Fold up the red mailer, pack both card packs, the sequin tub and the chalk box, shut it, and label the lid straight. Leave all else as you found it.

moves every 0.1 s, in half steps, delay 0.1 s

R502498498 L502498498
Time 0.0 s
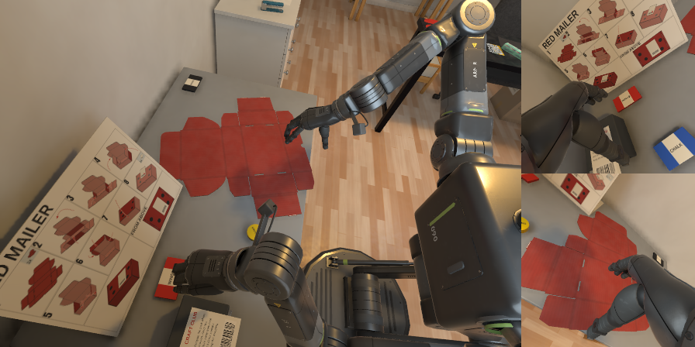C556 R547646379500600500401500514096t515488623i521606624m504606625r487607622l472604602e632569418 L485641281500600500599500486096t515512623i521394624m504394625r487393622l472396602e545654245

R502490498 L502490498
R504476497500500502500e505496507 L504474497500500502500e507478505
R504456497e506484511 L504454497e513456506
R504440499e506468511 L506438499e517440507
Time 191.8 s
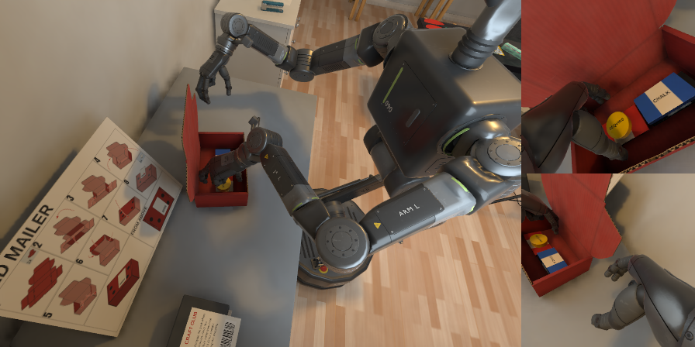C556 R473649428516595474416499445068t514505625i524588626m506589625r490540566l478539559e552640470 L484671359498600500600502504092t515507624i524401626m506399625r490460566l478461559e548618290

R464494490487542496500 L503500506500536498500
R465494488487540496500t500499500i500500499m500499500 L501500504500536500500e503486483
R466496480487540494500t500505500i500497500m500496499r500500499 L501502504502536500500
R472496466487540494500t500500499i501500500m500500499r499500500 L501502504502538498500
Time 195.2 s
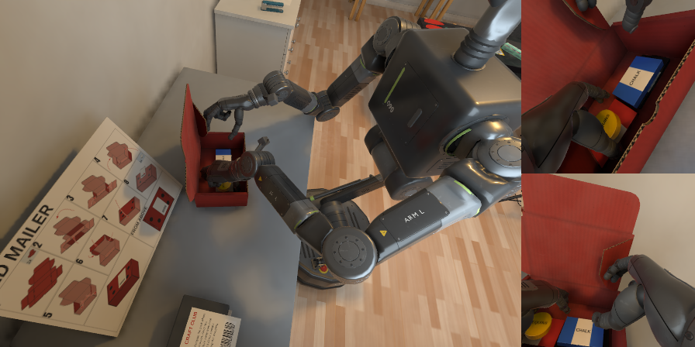C556 R477651387458579455409460514061t515508624i523582625m507586625r490540566l478539559e574664443 L484680360497600501592503461095t515508624i524398626m506399626r490460566l478461559e551619286

R459506485i501503500e477492494
R475504494e485494495 Lm501496500
R487502498500500500500i500502500e493498497 Lm501496500
R496500499m500501501e498500500
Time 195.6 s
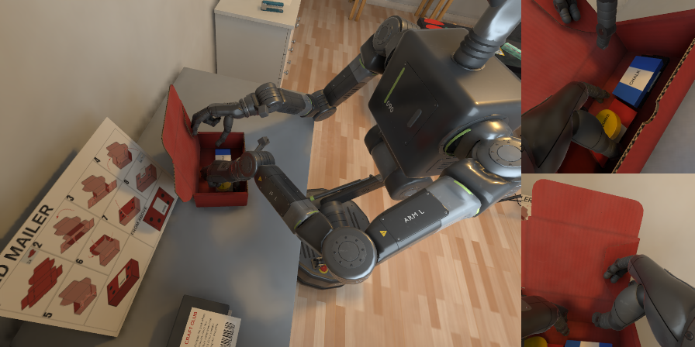C556 R470652384454576455412456516061t515508624i524584625m506585625r490540566l478539559e571663442 L484680360497600501592503461095t515508624i524398626m506399626r490460566l478461559e551619285

Lm501496500
Rm500502501
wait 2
R544496507 Lm501496501
R588488517m500502500
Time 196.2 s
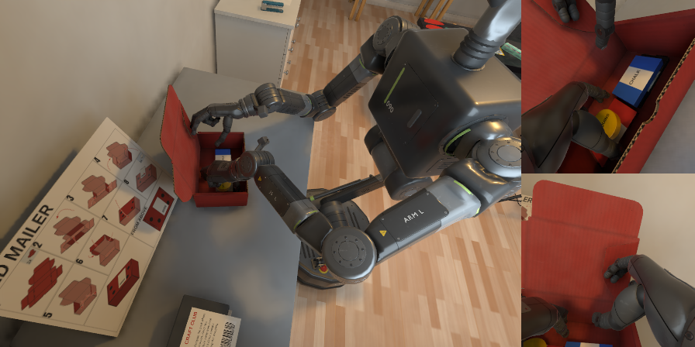C556 R472652384453576455412455516062t515508624i524585625m506586626r490540566l478539559e572664443 L483680360498600501592502461095t515508624i524398626m507398625r490460566l478461559e551619286

R612474537 Lm500495501
R598464550m500500499 L506518497
R562472540m500499499 L504506497t500499500e496492501
R525488516502498498500t500497500i500503500m500502500 L502488498e493482497
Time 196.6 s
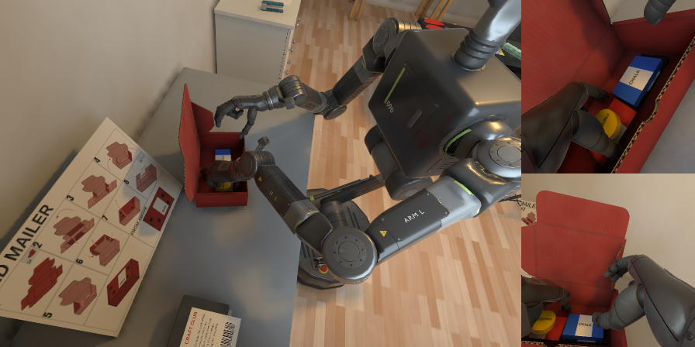C556 R490647391453576455412455516063t515508624i524585625m506586625r490540566l478539559e584666449 L484680360497600501592503461095t515508624i524398626m506397626r490460566l478461559e551619286

R502504487511490492500t500492500i500509500m500508500 L500454498e491468493
R497510470522480488500t500487500i500513500m500513500 L500416498t500498500i500501500m500500499e490456488
R498510466528474485500t500487500i500512501m500513500 L502388498t500492500i500506500m500508499e487444486
R498512468530472485500 L505382495t500488500i500509499m500512499e491442481
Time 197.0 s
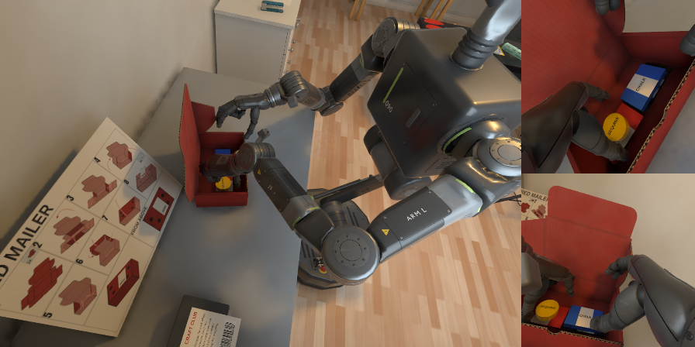C556 R491648388461582459409459504084t515498625i524597625m506596625r490540566l478539559e581664452 L484670360499600500592501461093t515505624i524400626m506395626r490460566l478461559e549614284

R497510472530472485500i500503500 L507390470506494499500t500489500i500507499m500512500e504446465
R494512475530472485500t500499500 L512408439512488498500t499496500i500508499m500512500
R490510477530472485500 L518440404519482495500t499496500i500505500m500505500
R486512478530472485500 L521464387524478496500i500505500m500505500
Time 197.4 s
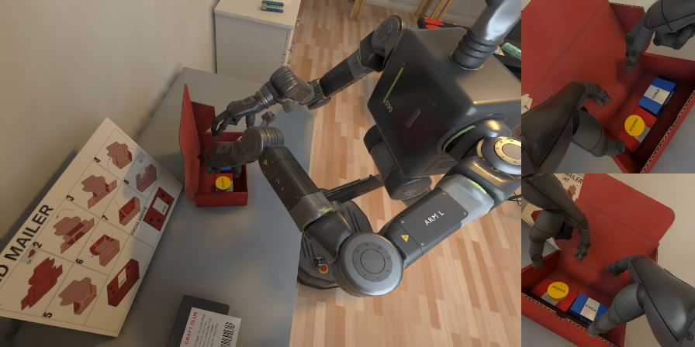C556 R490652383479594472407472477095t515491624i524602626m506602625r490540566l478539559e564657453 L485650351500600507594502467068t515494625i524412625m506411625r490460566l478461559e553604273

R481512483530472485500 L522482379528474495500t500494500m500502500
R480512487528472483500 L523484384530472495500t501483499i499507500m500508499r500500497l501499498
R477514494528472485500 L523484386530470495500t500499500i500502500m500502500r500499500l501500500e589496426
R475522494528474485500 L519486389530470495500t500505500i500499500r500500501e588492434
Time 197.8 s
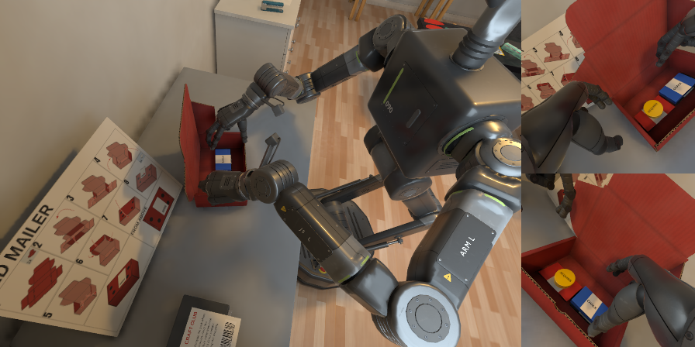C556 R486655381493599488411489456095t515491624i524602626m506602625r490540566l478539559e552650451 L489646328500597526599503485051t515483624i523417625m506417625r490460565l479461558e570604256

R477546496522480488500 L503488390530472495500
R481570497515486491500 L481494402528474495500l500500501
R490580500508492497500 L441502443524478496500
R494570503 L412514493518482497500
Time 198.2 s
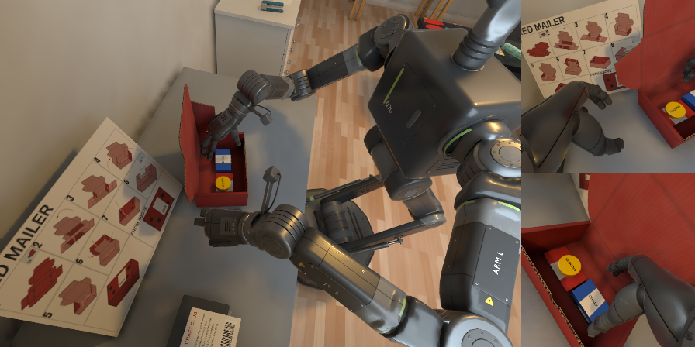C556 R483664380500600500416500446095t515491624i524602626m506602625r490540566l478539559e548648449 L488645311497591541600502502061t515491625i524415625m506415625r490460566l479461559e580604249

R499544504 L406518545510490498500
L425514572
L461506580500498500500e443504546
L490500571
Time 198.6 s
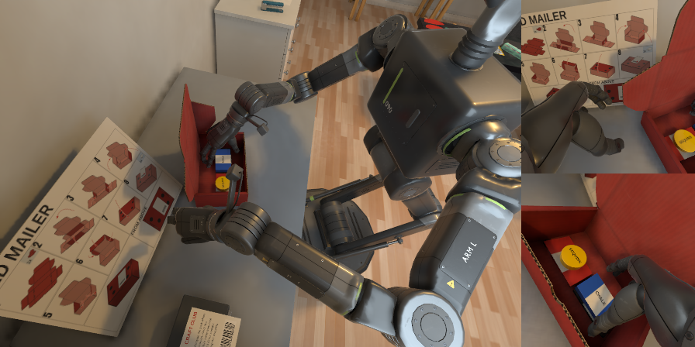C556 R482672381500600500416500445095t515491624i524602626m506602625r490540566l478539559e551650450 L471648319497588547600500508062t515491625i524414625m506415625r490460566l479461560e568608258

L506496544
hold
L503498504
hold
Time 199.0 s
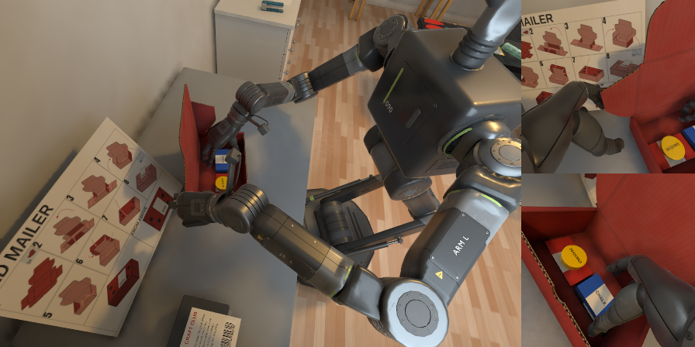C556 R482672381500600500416500446095t515491624i524602626m506602625r490540566l478539559e551650450 L471648326496588547600500509062t515491625i524414625m506415625r490460566l479461560e564608262

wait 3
R502498502
hold
hold
R501526504
R499550504 L507498503
R501560504 L535498504
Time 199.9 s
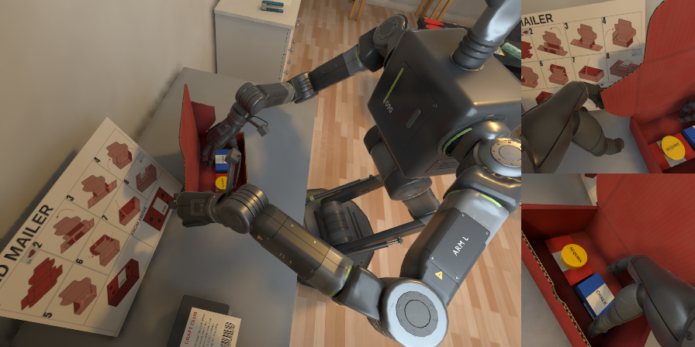C556 R482675381500600500416500446095t515491624i524602626m506602625r490540566l478539559e552650450 L471648326496588547600500509062t515491625i524414625m506415625r490460566l479461560e564608262

R500544502 L566498509
R504526499 L583500522499498504500
L578506539499496508500
Rm500502501 L558510563499492516500i500504500
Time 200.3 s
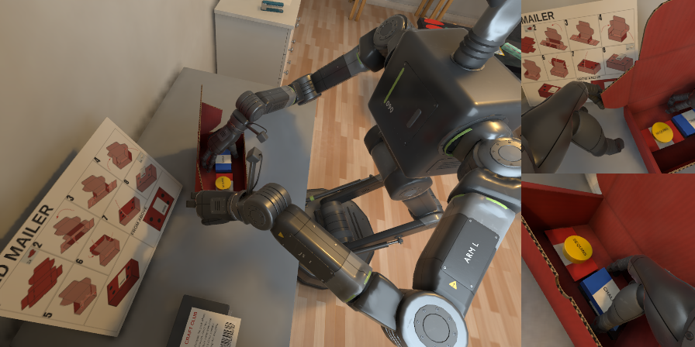C556 R481680381497600499416497446095t514491624i524602626m506601625r490540566l478539559e555652450 L483648329494588546599502510064t515491625i523411625m506415625r490460566l479461560e570608257

L538508581498488525500
Rt502502501m501503501 L514506593498486533500i501506500
L489506591496482535500e468566558
Rt503502501 L467506581496482537500e462566572
